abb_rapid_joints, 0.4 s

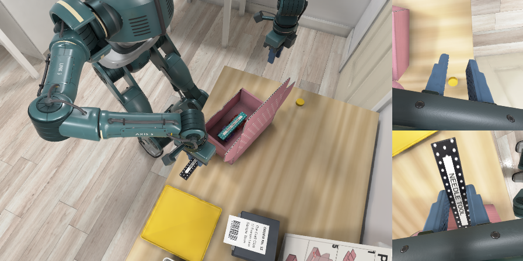R joints 103 43 -111 93 98 -78 -48, 500 -225 114, 2 0 -100, -99 -11 -1, 25. L joints 85 48 -77 102 89 -100 52, 462 222 162, 0 0 -100, 3 100 0, 26. Torso joints 298. Base. Camera 723 -426 865, -34 32 -88, 74 67 -4
T_ROB_R: MoveAbsJ [103.4,43.1,-110.9,93.4,98.4,-77.6,-48.4], vmax, fine, tool0;
T_ROB_R: g_MoveTo 24.7;
T_ROB_L: MoveAbsJ [84.9,48.2,-76.5,102.1,88.7,-100.5,51.8], vmax, fine, tool0;
T_ROB_L: g_MoveTo 26.0;
Set_torso [297.8];
Set_base [0.0,0.0,0.0];

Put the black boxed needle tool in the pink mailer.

T_ROB_R: MoveAbsJ [102.2,27.5,-108.6,92.4,100.0,-76.7,-28.2], vmax, fine, tool0;
T_ROB_R: g_MoveTo 0.0;
T_ROB_L: MoveAbsJ [84.8,48.2,-76.5,102.2,88.6,-100.4,51.9], vmax, fine, tool0;
Set_base [0.1,0.1,0.0];
